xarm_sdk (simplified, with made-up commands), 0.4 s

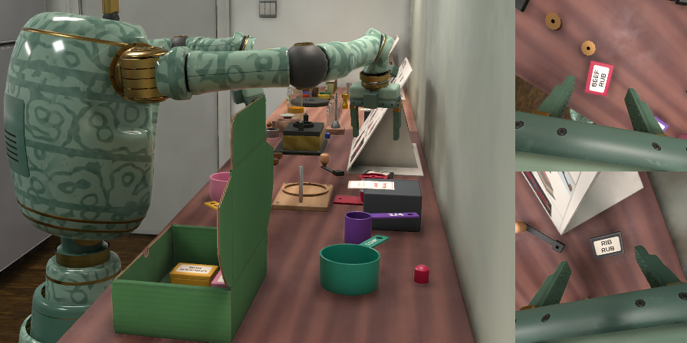R 652 -271 120, 16 11 -98, 58 -82 1, 89. L 474 -13 108, 20 -6 -98, -27 -96 0, 70. Base. Camera -451 -1606 438, 49 84 -24, 87 -50 0
right.set_servo_cartesian([652.4, -271.0, 120.0, 179.7, -11.0, 35.3])
right.set_gripper_position(686)
left.set_servo_cartesian([474.0, -13.2, 107.6, 179.9, -12.3, -15.8])
left.set_gripper_position(539)
base.move(0.0, 0.0, 0.0)

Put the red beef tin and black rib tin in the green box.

right.set_servo_cartesian([657.2, -270.7, 102.6, 179.4, -11.3, 35.2])
left.set_servo_cartesian([473.9, -12.8, 107.7, 179.9, -12.3, -15.8])
